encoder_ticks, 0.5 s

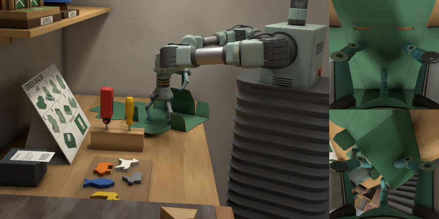R joints 87 36 -96 87 -94 73 -4, 552 -105 981, 1 46 -89, -87 -44 -23, 51, tips 0 -34 135, 28 17 134, -30 17 135. L joints 82 7 -103 67 -117 88 65, 556 11 877, -1 -1 -100, 87 49 -1, 96, tips 0 56 147, 49 -28 147, -48 -28 147. Torso joints 426. Base. Camera -312 1636 1438, 45 -85 -27, -88 -48 5
3035,2459,961,3038,979,2874,2000,51,0,-34,135,28,17,134,-30,17,135,2979,2130,877,2814,713,3048,2785,96,0,56,147,49,-28,147,-48,-28,147,426,0,0,2048

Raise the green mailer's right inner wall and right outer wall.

3066,2534,954,3035,999,2933,1904,52,0,-34,135,28,16,135,-30,17,135,2990,2144,881,2845,710,3047,2801,96,0,57,147,46,-27,148,-51,-27,147,426,0,0,2048
